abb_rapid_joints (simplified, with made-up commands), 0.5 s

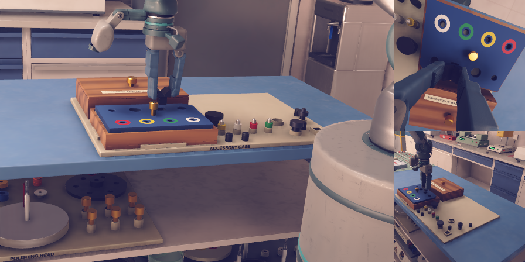R joints -54 42 95 0 43 31, 375 476 93, -1 0 -100, -39 92 0, 31. Torso joints 236. Base. Camera -906 343 455, 94 2 -33, 5 -100 8
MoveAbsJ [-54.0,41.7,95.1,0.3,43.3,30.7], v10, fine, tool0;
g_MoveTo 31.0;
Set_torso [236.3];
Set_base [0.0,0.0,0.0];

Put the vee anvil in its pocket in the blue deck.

MoveAbsJ [-54.0,42.4,95.1,0.4,42.3,30.5], v20, fine, tool0;
g_MoveTo 20.7;
Set_base [0.0,0.1,0.0];
